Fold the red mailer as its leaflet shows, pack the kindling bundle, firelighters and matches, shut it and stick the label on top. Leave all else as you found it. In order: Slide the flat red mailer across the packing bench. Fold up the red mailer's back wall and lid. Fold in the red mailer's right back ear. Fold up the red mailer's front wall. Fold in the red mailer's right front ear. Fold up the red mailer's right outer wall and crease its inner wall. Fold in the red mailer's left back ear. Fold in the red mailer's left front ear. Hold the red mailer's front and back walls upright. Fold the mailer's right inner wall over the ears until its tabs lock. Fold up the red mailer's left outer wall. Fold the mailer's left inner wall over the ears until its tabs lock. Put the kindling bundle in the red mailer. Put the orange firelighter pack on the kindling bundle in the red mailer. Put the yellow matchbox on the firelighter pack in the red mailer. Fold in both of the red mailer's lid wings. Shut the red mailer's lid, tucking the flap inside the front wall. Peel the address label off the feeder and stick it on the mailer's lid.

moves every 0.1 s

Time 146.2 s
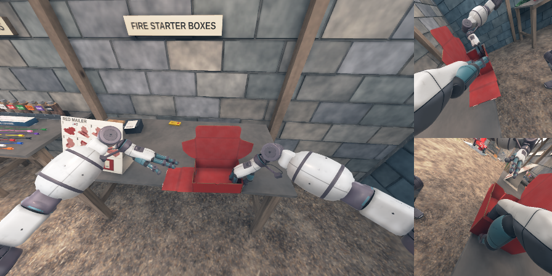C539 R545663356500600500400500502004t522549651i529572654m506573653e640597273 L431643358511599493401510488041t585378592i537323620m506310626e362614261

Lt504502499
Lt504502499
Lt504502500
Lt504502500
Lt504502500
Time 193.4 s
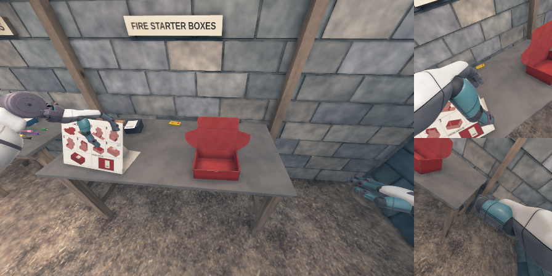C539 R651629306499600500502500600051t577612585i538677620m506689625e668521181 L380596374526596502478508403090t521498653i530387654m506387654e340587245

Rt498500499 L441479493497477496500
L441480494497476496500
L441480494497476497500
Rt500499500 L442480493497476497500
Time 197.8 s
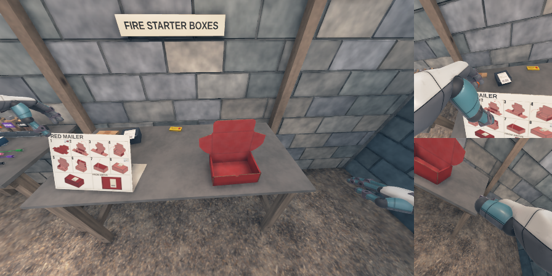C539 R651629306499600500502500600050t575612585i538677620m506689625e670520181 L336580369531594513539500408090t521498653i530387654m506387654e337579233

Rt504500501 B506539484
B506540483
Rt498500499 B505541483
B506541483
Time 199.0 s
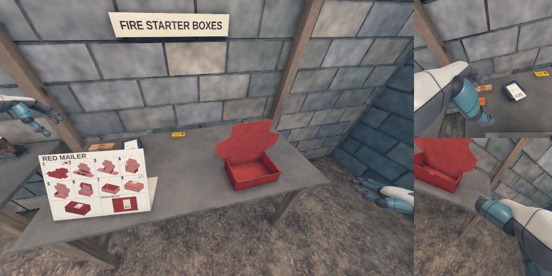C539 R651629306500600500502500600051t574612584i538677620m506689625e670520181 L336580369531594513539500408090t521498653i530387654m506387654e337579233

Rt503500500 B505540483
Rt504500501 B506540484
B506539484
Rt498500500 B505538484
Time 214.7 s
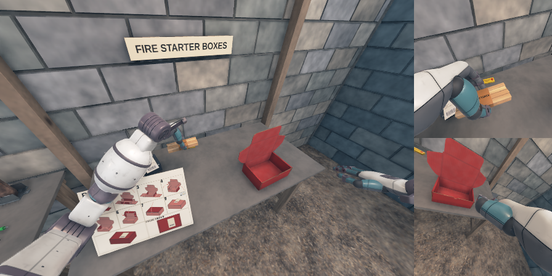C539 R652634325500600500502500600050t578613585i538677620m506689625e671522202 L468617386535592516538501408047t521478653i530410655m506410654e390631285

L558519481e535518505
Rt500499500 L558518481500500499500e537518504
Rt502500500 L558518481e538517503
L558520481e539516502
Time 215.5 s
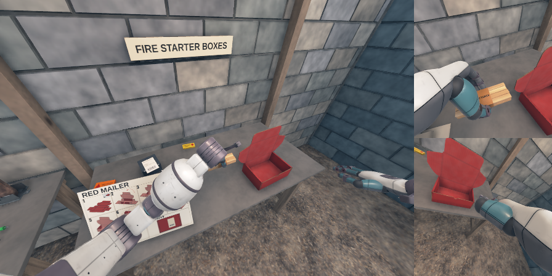C539 R652634325500600500502500600051t575612584i538677620m506689625e671522202 L522634371536592515538500408047t521478653i530410655m506410654e424644288

Rt502500501 L561517494e546506505
Rt503500501 L562516498e548503506
L561515503e548499508
Rt498500499 L561515506500500500500e549496508
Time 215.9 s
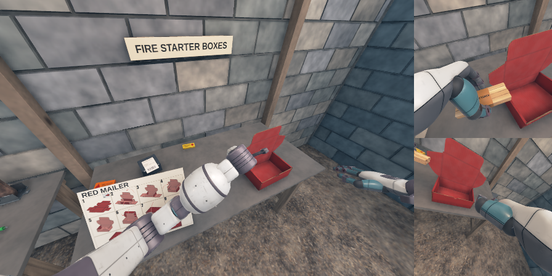C539 R652634325500600500502500600051t578612585i538677620m506689625e671522201 L548641371536592515538500408047t521478653i530410655m506410654e444646291

L561514511500500501500e550492510
Rt498500499 L560513515e549487512
L560513518500501501500e539475526
Rt502500501 L560512520e529459543
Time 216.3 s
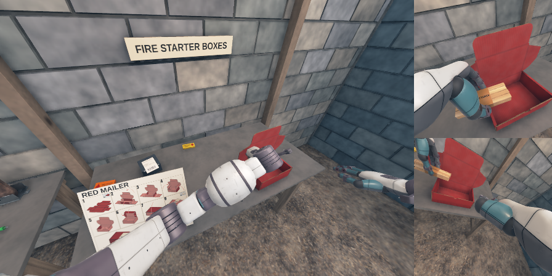C539 R652633325500600500502500600051t575612584i538677620m506689625e671522202 L574647378534593514538501407047t521478653i530410655m506410654e464639298

L558511522499501500500e527448550
Rt499500500 L556512523499501500500e532444546
L549518523499500501500e533447536
L540526522e531454525
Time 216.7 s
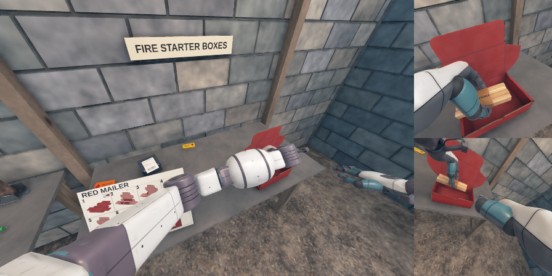C539 R652634325500600500502500600050t575612584i538677620m506689625e671522201 L597655387532594513537501407047t521478653i530410655m506410654e478617317

Rt501500500 L523534519e520465518
Rt502500500 L506538516e507474515
Rt504500501 L496539513e501481512
L494535510e501490506
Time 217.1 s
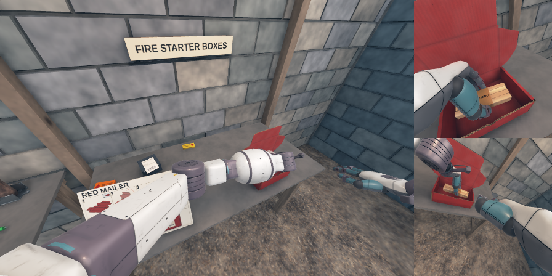C539 R652634325500600500502500600051t577612585i538677620m506689625e671522201 L600671393532594513537501407047t521478653i530410655m506410654e485605323

Rt498500500 L495530506e502500499
Rt496500499 L498526502
Rt497500499 L499523501
Rt500500499 L499521501
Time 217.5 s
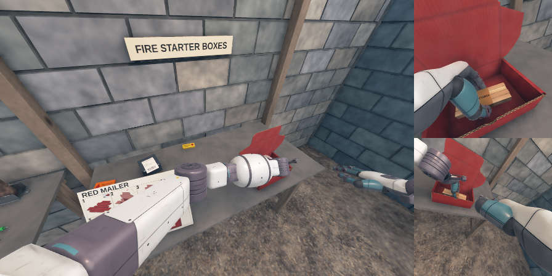C539 R652634325500600500502500600050t575612584i538677620m506689625e671522202 L599682395532594513537500407047t521478653i530410655m506410654e486606321

Rt502500500 L498515501
hold
Rt499499500 L500500500
hold
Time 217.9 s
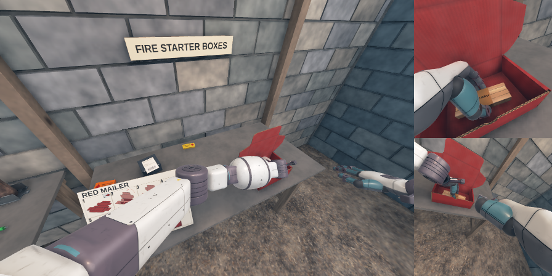C539 R652634325500600500502500600051t575612584i538677620m506689625e671522201 L599685395532594513537500407047t521478653i530410655m506410654e487608320

hold
Rt501500500
Lt501493499i500505499m500503499
Rt503501501 L500499500t500499500i500501500m500501500
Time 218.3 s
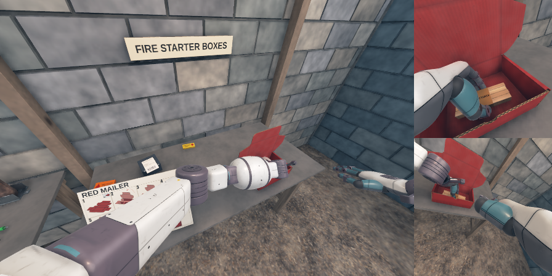C539 R652634325500600500502500600051t576612584i538677620m506689625e671522201 L599685395532594513537500407048t521478653i530410655m506410654e487608320

Lt500501500i500499500m500499500
Rt498500500
Lt500501500i500499500m500498500
Rt498500499 Li500499500
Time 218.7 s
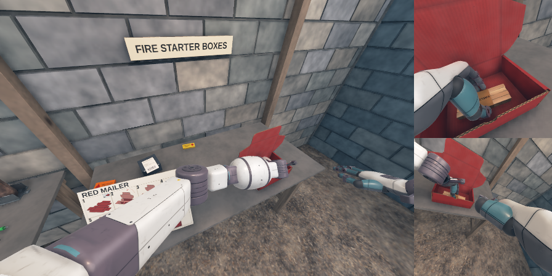C539 R652634325500600500502500600051t575612584i538677620m506689625e671522202 L599684395532594513537500407051t521480653i530409655m506408654e487608320

Lt500504500i500496500m500496500
Rt502500500 Lt500506500i500491500m500492500
Lt500509500i500488500m500489500
Rt499500500 Lt500510500i500488500m500488500
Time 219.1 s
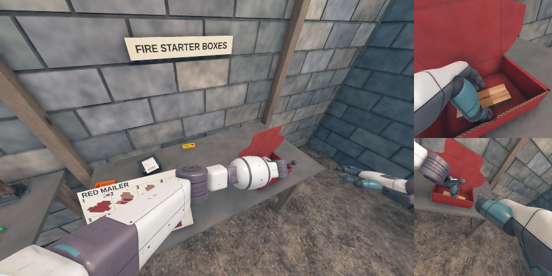C539 R652634325500600500502500600051t576612584i538677620m506689625e671522202 L599684395532594513537500407068t521487653i530399655m506399655e487608320

Lt501511500i500488500m500489500
Lt501511500i500489500m500489500
Rt501500500 Li500491500m500492500
Rt502500501 Lt500504500m500495500
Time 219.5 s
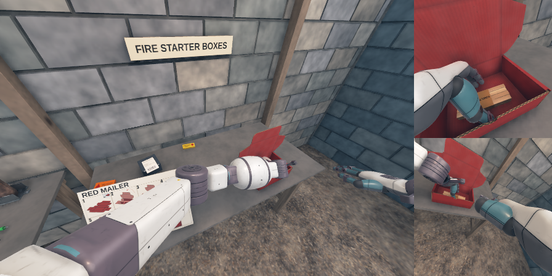C539 R652634325500600500502500600050t575613584i538677620m506689625e671522202 L599684395532594513537500407092t522498653i530386655m506386655e487608320

Rt504500501 Lt500502500
hold
Rt498500499 L500495500m500499500
L500484500
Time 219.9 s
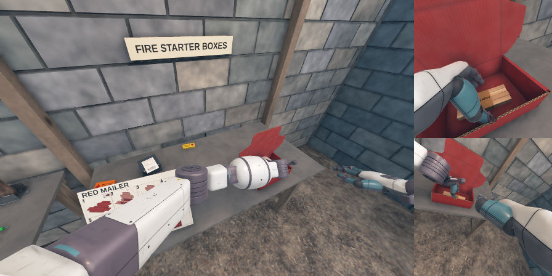C539 R652634325500600500502500600050t576613585i538677620m506689625e671522201 L599683395532594513537500407093t521499654i530385655m506385655e487608320

L501471499e493488511
Rt500499500 L501462497e492484513
Rt502500501 L501455494m500499500e490484513
L500449490500501501500e488483514
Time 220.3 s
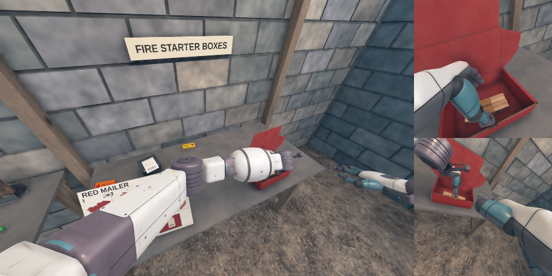C539 R652634325500600500502500600051t576612584i538677620m506689625e671522201 L600666393533594513537500407094t521499653i530385655m506385655e483602325

Rt499500500 L496445487499502502500e484481516
L488442486499504502500e477468523
L482441485499505503500e472460525
Rt501500500 L477441486499505503500e471463522
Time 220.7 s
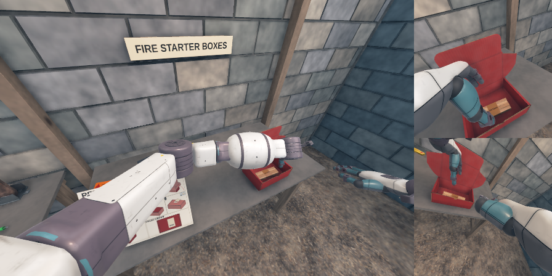C539 R652633325500600500502500600051t574612584i538677620m506689625e671522201 L594641386530595512532502405094t521500653i530385655m506384655e474590333

Rt502500500 L477443484498506504500e473470517
Rt503500501 L477442484498506504500e474472514
L477441485498506504500e476470513
Rt498500500 L476443485498506504500e476470511
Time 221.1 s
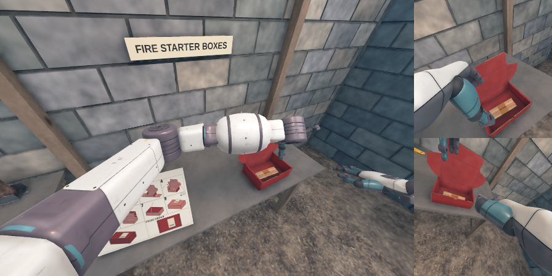C539 R652634325500600500502500600051t577612585i538677620m506689625e671522201 L584617379526596508524502403094t521500653i530385655m506384655e462578340

L472444486498506504500e475471510
Rt498500499 L466446487498505503500e470471508
L459452489498505503500e464475506
Rt502500500 L452459492498505504500e457478504
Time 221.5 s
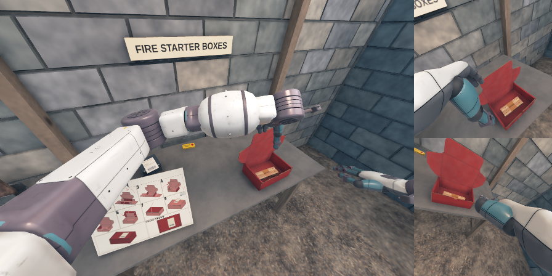C539 R652634325500600500502500600051t575612584i538677620m506689625e671522202 L569596374523597505516501401094t521500653i530385655m506384655e449566343

L446467496498505504500e451483501
Rt499500500 L441477499499504503500e445488498
L438486502499504502500e440493493
L435494504499503502500e438498489
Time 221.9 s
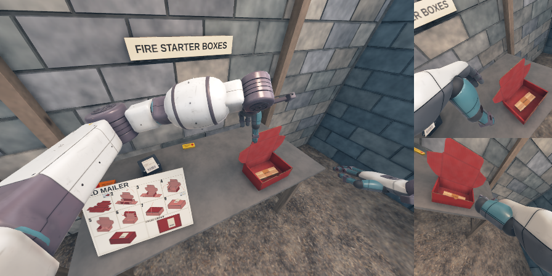C539 R652634325499600500502500600050t575612584i538677620m506689625e671522202 L547587372520598503511501401094t521500653i530385655m506384655e426561342

Rt501500500 L434498506499502502500e437500484
Rt502500501 L435503507499502502500e438502480
Rt504500501 L436504507499502502500e439500477
L436505507499502502500e440500473
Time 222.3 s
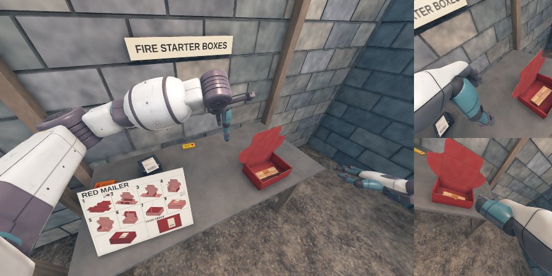C539 R652634325500600500502500600050t577612585i538677620m506689625e671522201 L516588375517598502507501400094t521500653i530385655m506384655e400561333

Rt498500499 L436505507500502502500e442500470
L436503507500502502500e445503466
L436504507e449507464
Rt500499500 L436503507499501502500e450503461
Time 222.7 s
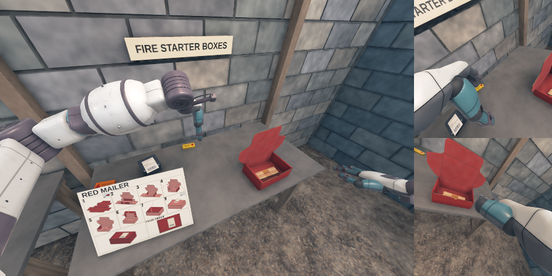C539 R652633325500600500502500600050t575612584i538677620m506689625e671522201 L489589378515599502505501400094t521500653i530385655m506384655e376563318

Rt502500501 L436505506499502502500e452498459
L437504507500502502500e454494457
Rt499500500 L436505507500502501500e458493456
L436503507500502501500e461492455
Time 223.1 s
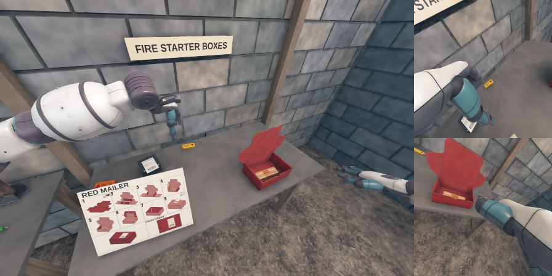C539 R652633325500600500502500600051t576612585i538677620m506689625e671522201 L461591380513599501501501400094t521500653i530385655m506384655e357561300

L436504506500502502500e465491455
Rt501500500 L436504506
Rt502500500 L436504506500501501500
Rt503500501 L437508505500501501500
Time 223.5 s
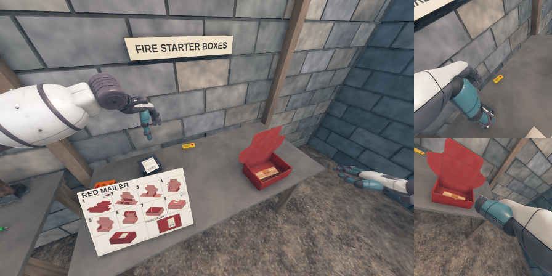C539 R652633325500600500502500600051t576612584i538677620m506689625e671522201 L434593382511599500499501400094t521500653i530385655m506384655e343557280

L437511504500501502500
Rt498500500 L438515501
Rt497500499 L439518499500499501500
Rt498500499 L440523497500498501500
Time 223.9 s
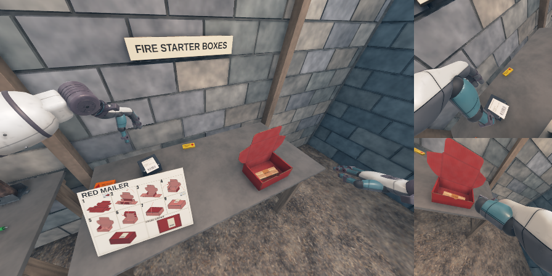C539 R652633325500600500502500600051t575612584i538677620m506689625e671522201 L407600382510600500499500400094t521500653i530385655m506384655e336554263

L442527495500497501500
Rt502500500 L445531493500496501500
L448535490500496501500
Rt499500500 L450538488500496501500
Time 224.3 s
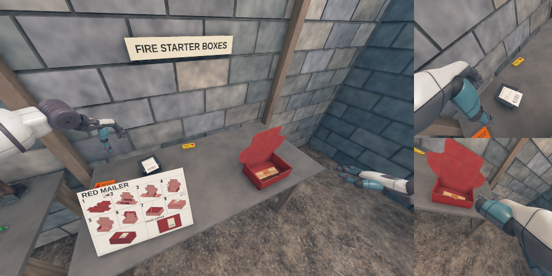C539 R652633325500600500502500600051t576612584i538677620m506689625e671522201 L387612379509600500503500400094t521500653i530385655m506384655e332550249

L451540487500495501500
L452541487500495501500
Rt501500500 L453542486500495500500
Rt502500500 L453541487501495500500
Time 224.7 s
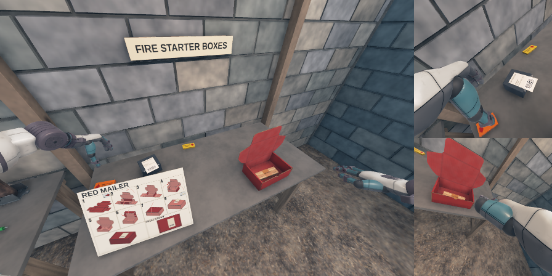C539 R652633325500600500502500600051t575612584i538677620m506689625e671522201 L364632372509600501511500401094t521500653i530385655m506384655e330546240

Rt503500501 L452542487500494501500
L453542486500494501500
Rt498500500 L455541487500495501500
L457541487500495501500
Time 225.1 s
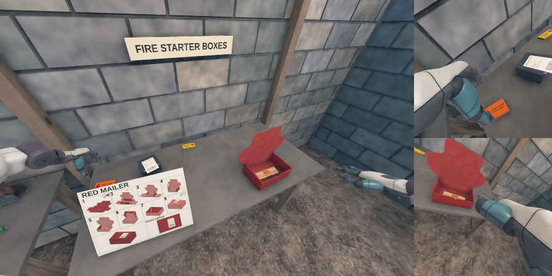C539 R652633325500600500502500600051t576612585i538677620m506689625e671522201 L344649367508600501519500402094t521500653i530385655m506384655e330545237

Rt498500499 L463542489500496501500
L473542492500497501500
Rt502500500 L483541496
L493539499500499500500
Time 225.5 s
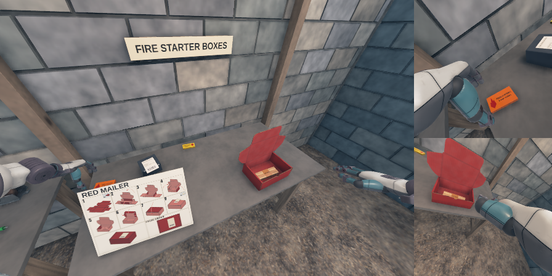C539 R652633325500600500502500600051t576612584i538677620m506689625e671522201 L334667363507600502523500403094t521500653i530385655m506384655e330549241

Rt499500500 L498531500
L501516500
hold
Rt501500500
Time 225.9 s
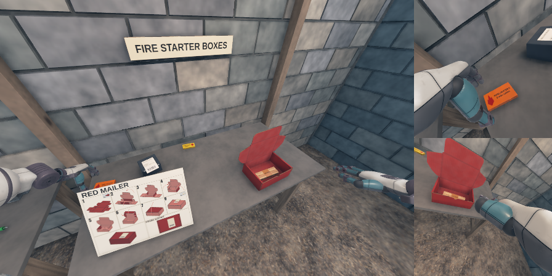C539 R652633325500600500502500600050t574612584i538677620m506689625e671522201 L334673363507600502523500403094t521500653i530385655m506384655e331553243

Rt502500501
Rt504500501 L503503502t500498500i500501500m500503500
L512509508500499500500t500495500i500505500m500505500
Rt498500499 L518515512t500491500i500508500
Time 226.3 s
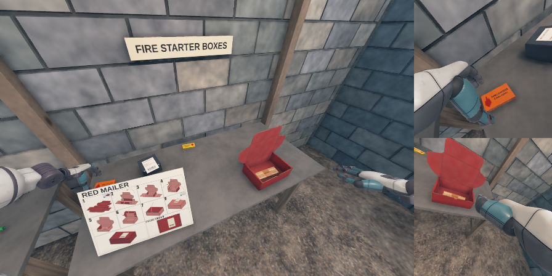C539 R652633325500600500502500600050t578612585i538677620m506689625e671522202 L337676365508600502524500403088t522497653i530388655m506388655e331555245

L519517512t500496500i500503500m500505500
L515518509t500496500i500503500m500505500
Rt500499500 L509519505t500501500i500499500m499500500
Rt502500501 L503520502t500497500i500502500m500500499
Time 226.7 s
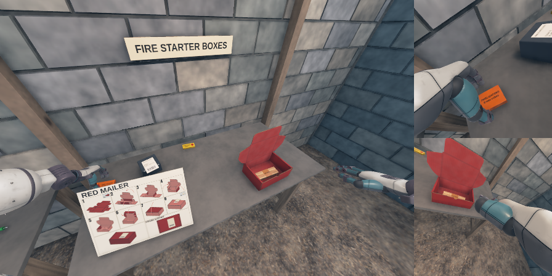C539 R652633325500600500502500600051t575612584i538677620m506689625e671522201 L342684369507600502524500403081t522493653i530391655m506391655e333561250

L500520500t500499500i500501500m500502500
Rt499500500 L500517500t500497500i500503500
L500509500i500501500m500501500
Lt500492500i500504500m500502500
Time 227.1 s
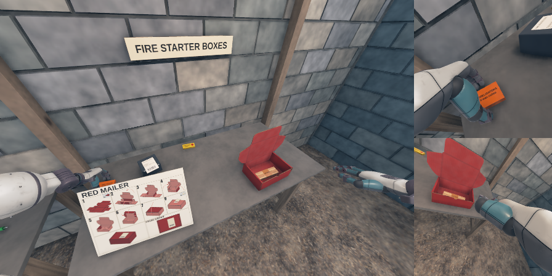C539 R652633325500600500502500600051t575612584i538677620m506689625e671522201 L342689369507600502524500403076t522490653i530393655m506394654e334565252

Rt501500500 L500502499500499500500t500488500i500507500m500503500
Rt502500500 Lm500504500
Rt503500501 Lt500505500i500498500m500500501
Lt500510500
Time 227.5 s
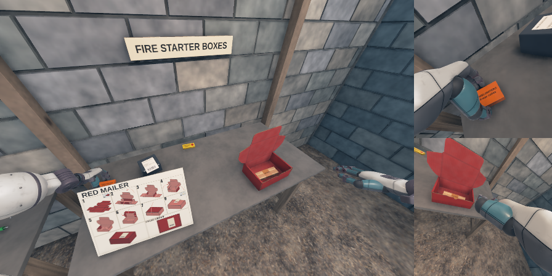C539 R652634325500600500502500600051t577612585i538677620m506689625e671522202 L342689369507600502525501403067t522484654i530397655m506396654e334565252

Rt498500500 Lt499511500
Rt497500499 Lt500505499m499497500
Rt498500499 L499500500t500496499i500503499m500503500
L499497500t500495500i500504500m500505501
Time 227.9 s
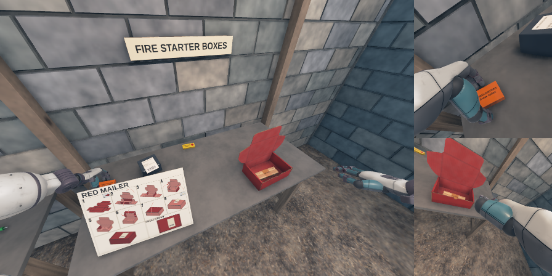C539 R652634325500600500502500600051t575612584i538677620m506689625e671522202 L342689369507600503524501403074t521490653i530395655m506396654e334565252

Rt502500500 L499496500t500494500i500504500m500505500
L500496500t500494500i500505500m500505500
Rt499500500 Li500505500m500505500
Lt500496500i500505500m500505500
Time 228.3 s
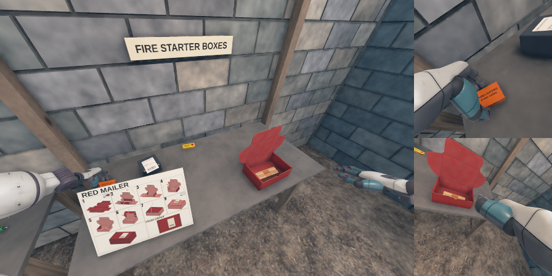C539 R652633325500600500502500600051t575612584i538677620m506689625e671522201 L342688369507600502525500403059t522483653i530402655m506403655e333564251

Lt500496500i500505500m500505500
Rt501500500 Lt500496500i500505500m500505500
Rt502500501 Lt500496500i500505500m500505500
Rt504500501 Lt500501500i500505500m499500500
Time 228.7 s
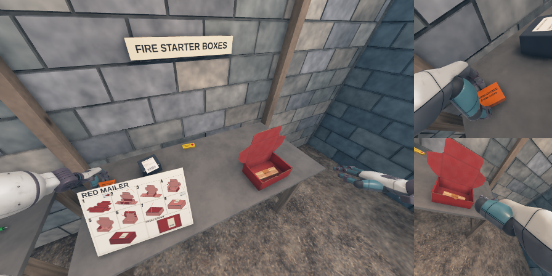C539 R652633325500600500502500600051t576612585i538677620m506689625e671522201 L342688369507600502525500403053t522481653i530407655m506408655e333564251

Lt500499500i500501500m500501500
Rt498500499 Lt500493499i500503499m500502499
L500496500t500488499i500505499m500504499
L500488500t500487499i500506499m500504499
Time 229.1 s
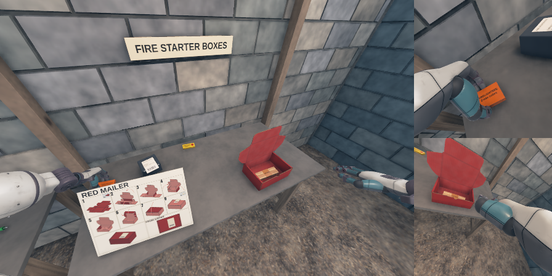C539 R652633325500600500502500600050t575612584i538677620m506689625e671522201 L342686369507600502525500403051t522480653i530408654m506408655e333564251

Rt500499500 L500479500t501487499i500507499m500505499
Rt502500501 L501472500i500508499m500506499
L500465500
Rt499500500 L500457500
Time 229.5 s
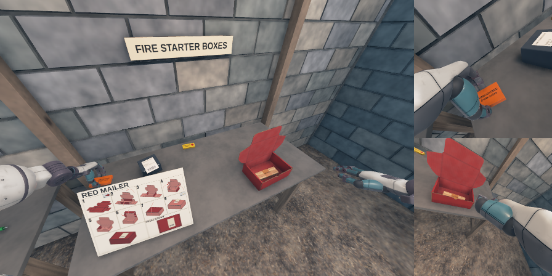C539 R652633325500600500502500600051t577612585i538677620m506689625e671522201 L342673369507600502525501403050t522479653i530408654m505408655e332558247

L500458499
L500464500
Rt501500500 L500477499
Rt502500500 L501489500
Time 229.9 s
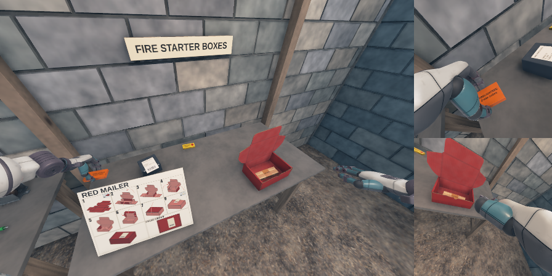C539 R652634325500600500502500600051t575612584i538677620m506689625e671522202 L342660368507600502525500403050t522479653i530408654m505408655e330551242

Rt503500501
hold
Rt498500500
Rt497500499 L508493501500501500500
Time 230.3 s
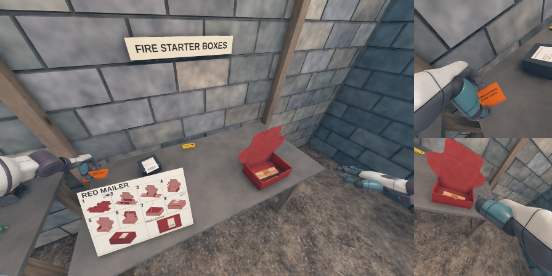C539 R652633325500600500502500600051t576612585i538677620m506689625e671522201 L343660368507600502524500403050t522479653i530408654m505408655e330550242

L523481503500502500500
Rt501500500 L538469506499503501500
L547462507499503501500
Rt503500501 L550460507499504500500
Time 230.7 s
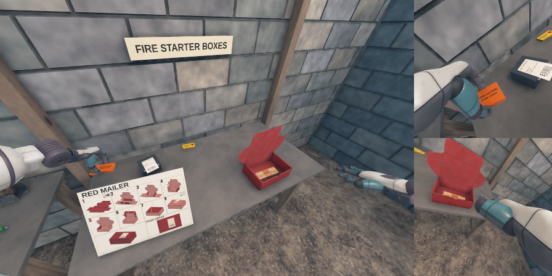C539 R652633325500600500502500600051t576612585i538677620m506689625e671522201 L359647371506600501520500402050t522479653i530408654m505408655e330549242

L550460508499504500500
Rt498500500 L550460508498504500500
Rt497500499 L551460508498504500500
Rt498500499 L550459507499504500500
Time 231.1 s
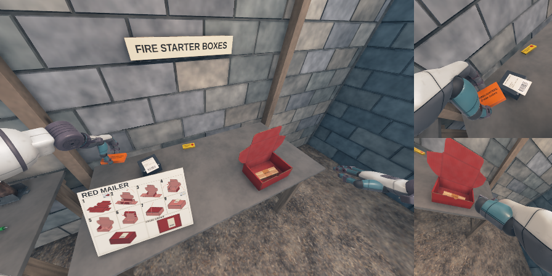C539 R652633325500600500502500600051t575612584i538677620m506689625e671522201 L380629375506600499515498401050t522479653i530408654m505408655e331551246

L551459507499504500500
Rt502500500 L551460507498504500500e507507527
L551461508498504500500e509509531
Rt499500500 L555459508499504500500e512512536
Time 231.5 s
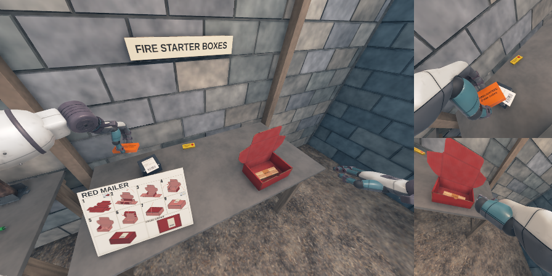C539 R652633325500600500502500600051t576612584i538677620m506689625e671522202 L402612378505600497509497400050t522479653i530408654m505408655e334554256

L557462507499504500500e514512538
L557470505499504500500e517512541
Rt501500500 L560473504500504500500e520511544
Rt502500501 L561479501500503500500
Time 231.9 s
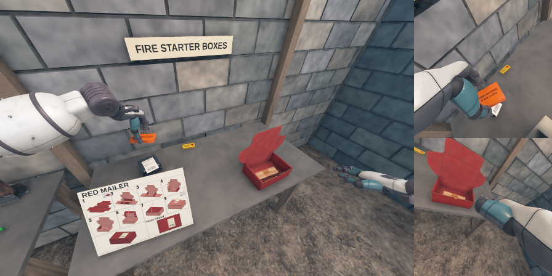C539 R652634325500600500502500600051t575612584i538677620m506689625e671522201 L426600380505600496504496400050t522479653i530408654m505408655e340559273

Rt503500501 L563483500500503500500
L564489499500503500500
Rt498500499 L565495498501502500500e533511546
L565500496501502501500e535510544
